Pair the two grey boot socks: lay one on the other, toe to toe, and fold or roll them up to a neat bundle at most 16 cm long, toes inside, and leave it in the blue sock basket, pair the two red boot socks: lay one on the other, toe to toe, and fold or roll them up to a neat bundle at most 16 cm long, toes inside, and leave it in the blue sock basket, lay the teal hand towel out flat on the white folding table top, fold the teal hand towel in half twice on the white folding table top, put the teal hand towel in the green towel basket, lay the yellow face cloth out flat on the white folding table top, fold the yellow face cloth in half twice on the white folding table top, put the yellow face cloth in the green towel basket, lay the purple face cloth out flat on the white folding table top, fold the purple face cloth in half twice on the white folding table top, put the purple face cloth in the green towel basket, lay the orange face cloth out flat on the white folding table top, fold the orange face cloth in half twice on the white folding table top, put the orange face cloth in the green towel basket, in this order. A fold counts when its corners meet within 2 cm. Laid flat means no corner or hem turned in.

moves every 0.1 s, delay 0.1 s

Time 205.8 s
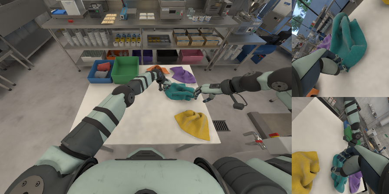C556 R567609321500600500416500554030t513519605i518560606m503561606r489561602e620567254 L534651373500600500407500464001t513469605i518455606m506455605r489462603e472582307 E500556

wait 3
L499502496
hold
L499502497499500501500
hold
hold
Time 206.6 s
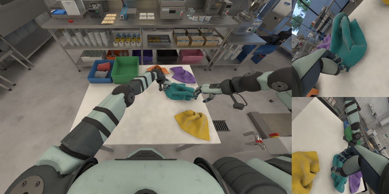C556 R567609321500600500416500554030t513519605i518560606m503561606r489561602e620567254 L534651373500600500407500464001t513469605i518455606m506455606r489462603e473582307 E500556

L498503497500500500500
hold
L498502496
hold
hold
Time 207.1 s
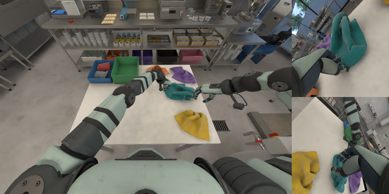C556 R567609321500600500416500554030t513519605i518560606m503561606r489561602e620567254 L534651373500600500407500464001t513469605i518455606m506455606r489462603e472582307 E500556

hold
L497499497
L495494496500499500500
L490485494500498500500
L486476493500497500500
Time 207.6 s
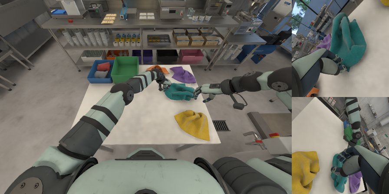C556 R567609321500600500416500554030t513519605i518560606m503561606r489561602e619566253 L532649372499600500407499463001t513469605i518455606m506455606r489462603e471579308 E500556

L484469492500497500500
L483466491500497499500
L482465491500497499500
L481465491500496500500
L481465491500496501500
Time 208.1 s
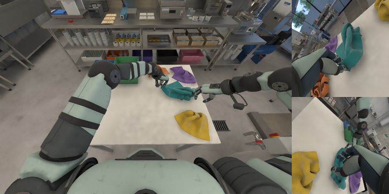C556 R567609321500600500416500554030t513519605i518560606m503561606r489561602e620567253 L524633368501600500409501458001t513469605i518455606m506455606r489462603e463555308 E500556

L481465491500496500500
L481466490499497500500
L480466491499497500500
L481466491500496500500
L481465491500496500500
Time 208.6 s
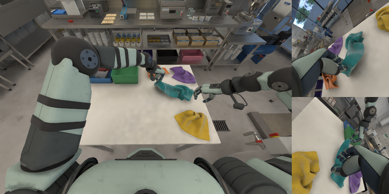C556 R567609321500600500416500554030t513519605i518560606m503561606r489561602e620567253 L515615364500600500413500451001t513469605i518455606m506455606r489462603e456536302 E500556

L481465491500496501500
L480466491500497501500
L480466491500496500500
L481466492499495500500
L482465492499496500500
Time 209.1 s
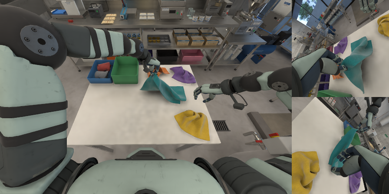C556 R567609321500600500416500554030t513519605i518560606m503561606r489561602e620567254 L505597359500600500416500445001t513469605i518455606m506455606r489462603e448522293 E500556

L482465492500496500500
L482465492500495500500
L481465492500495500500
L481465492500496500500
L481465492500496500500
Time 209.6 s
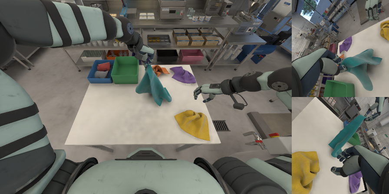C556 R567609321500600500416500554030t513519605i518560606m503561606r489561602e620567254 L496579356500600500421500439001t513469605i518455606m506455606r489462603e441513283 E500556

L482465492500495500500
L482465492500495500500
L483465492500495500500
L483465492500496501500
L484468493500496501500
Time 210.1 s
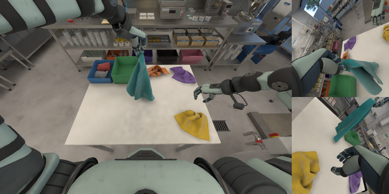C556 R567609321500600500416500554030t513519605i518560606m503561606r489561602e620567254 L487561352501600500426500432001t513469605i518455606m506455606r489462603e436507272 E500556

L486473494500496500500
L490480496
L493488497500499500500
L496495498
hold
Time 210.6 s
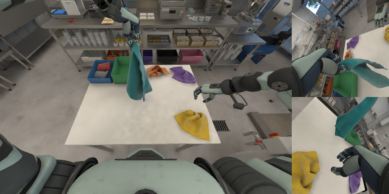C556 R567609321500600500416500554030t513519605i518560606m503561606r489561602e620567254 L482550350500600500429500429001t513469605i518455606m506455606r489461603e434505267 E500556

hold
hold
hold
hold
L500500499
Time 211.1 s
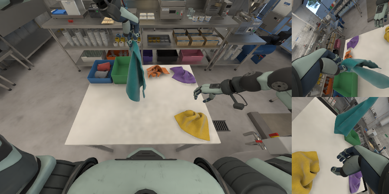C556 R567609321500600500416500554030t513519605i518560606m503561606r489561602e620567254 L482550350500600500429500429001t513469605i518455606m506455606r489461603e433505267 E500556

hold
hold
hold
hold
hold
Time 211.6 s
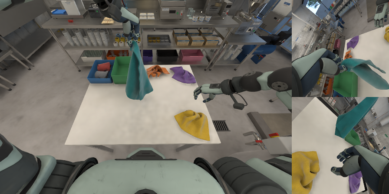C556 R567609321500600500416500554030t513519605i518560606m503561606r489561602e620567254 L482550350500600500429500429001t513469605i518455606m506455606r489461603e434505267 E500556

hold
hold
hold
hold
hold
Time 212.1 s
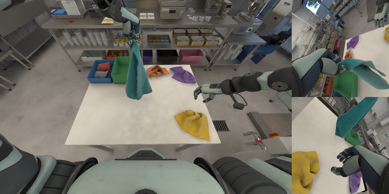C556 R567609321500600500416500554030t513519605i518560606m503561606r489561602e620567254 L482550350500600500429500429001t513469605i518455606m506455606r489461603e434505267 E500556

hold
hold
hold
hold
hold
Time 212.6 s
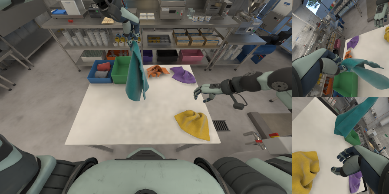C556 R567609321500600500416500554030t513519605i518560606m503561606r489561602e620567254 L482550350500600500429500429001t513469605i518455606m506455606r489461603e434505267 E500556

hold
hold
hold
hold
hold
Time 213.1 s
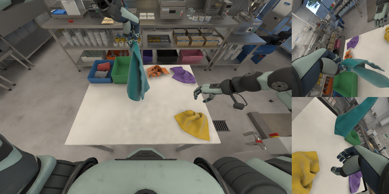C556 R567609321500600500416500554030t513519605i518560606m503561606r489561602e620567254 L482550350500600500429500429001t513469605i518455606m506455606r489461603e434505267 E500556

hold
hold
hold
hold
hold
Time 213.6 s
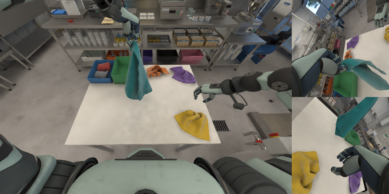C556 R567609321500600500416500554030t513519605i518560606m503561606r489561602e620567254 L482550350500600500429500429001t513469605i518455606m506455606r489461603e434505267 E500556

hold
hold
hold
hold
hold
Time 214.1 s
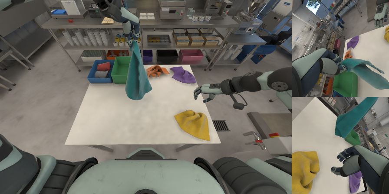C556 R567609321500600500416500554030t513519605i518560606m503561606r489561602e620567254 L482550350500600500429500429001t513469605i518455606m506455606r489461603e434505267 E500556

hold
hold
hold
hold
hold
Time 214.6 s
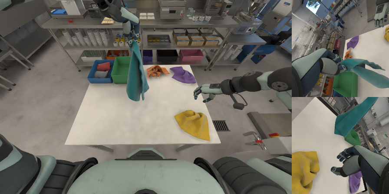C556 R567609321500600500416500554030t513519605i518560606m503561606r489561602e620567254 L482550350500600500429500429001t513469605i518455606m506455606r489461603e434505267 E500556

hold
hold
hold
hold
hold
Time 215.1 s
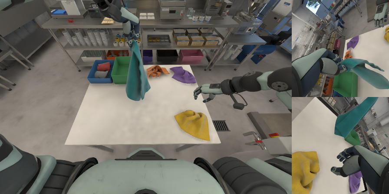C556 R567609321500600500416500554030t513519605i518560606m503561606r489561602e620567254 L482550350500600500429500429001t513469605i518455606m506455606r489461603e434505267 E500556

hold
hold
hold
hold
hold
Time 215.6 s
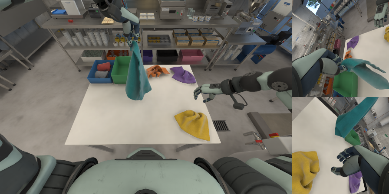C556 R567609321500600500416500554030t513519605i518560606m503561606r489561602e620567254 L482550350500600500429500429001t513469605i518455606m506455606r489461603e434505267 E500556

hold
hold
hold
hold
hold
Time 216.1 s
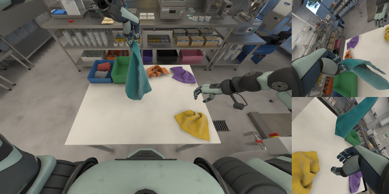C556 R567609321500600500416500554030t513519605i518560606m503561606r489561602e620567254 L482550350500600500429500429001t513469605i518455606m506455606r489461603e434505267 E500556

hold
hold
hold
hold
hold
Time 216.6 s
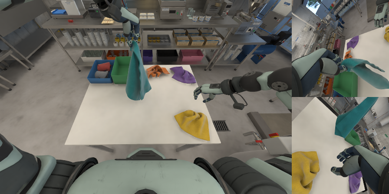C556 R567609321500600500416500554030t513519605i518560606m503561606r489561602e620567254 L482550350500600500429500429001t513469605i518455606m506455606r489461603e434505267 E500556

hold
hold
hold
hold
hold
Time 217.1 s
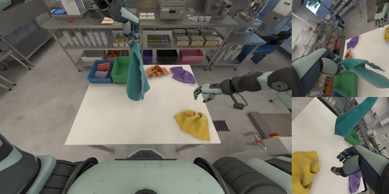C556 R567609321500600500416500554030t513519605i518560606m503561606r489561602e620567254 L482550350500600500429500429001t513469605i518455606m506455606r489461603e434505267 E500556

hold
hold
hold
hold
hold
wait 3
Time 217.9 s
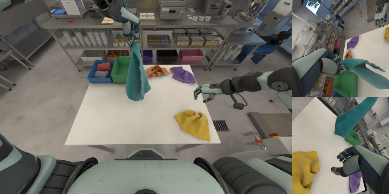C556 R567609321500600500416500554030t513519605i518560606m503561606r489561602e620567254 L482550350500600500429500429001t513469605i518455606m506455606r489461603e434505267 E500556

hold
hold
hold
hold
hold
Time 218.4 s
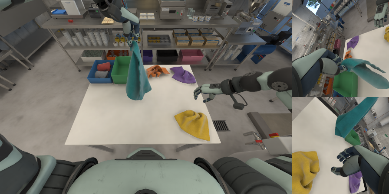C556 R567609321500600500416500554030t513519605i518560606m503561606r489561602e620567254 L482550350500600500429500429001t513469605i518455606m506455606r489461603e434505267 E500556

hold
hold
hold
hold
hold
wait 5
